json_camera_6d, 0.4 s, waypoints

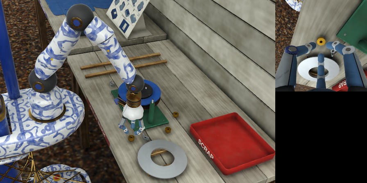R -24 168 1420, -5 79 61, 91 -20 35, 30, tips 0 -23 146, 21 12 147, -20 11 146. Base. Camera 1063, 6 -79 -61
{"arm": {"position": [-0.024, 0.168, 1.420], "rotation": [-0.401, -0.573, 0.715, 0.914, -0.205, 0.349], "gripper": 0.030, "thumb": [0.000, -0.023, 0.146], "index": [0.021, 0.012, 0.147], "middle": [-0.020, 0.011, 0.146]}, "base": [0.000, 0.000, 0.000]}

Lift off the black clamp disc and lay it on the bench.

{"arm": {"position": [-0.017, 0.085, 1.377], "rotation": [-0.402, -0.574, 0.713, 0.914, -0.202, 0.352], "gripper": 0.037, "thumb": [0.000, -0.026, 0.146], "index": [0.024, 0.013, 0.147], "middle": [-0.023, 0.014, 0.146]}, "base": [0.000, 0.000, 0.000]}
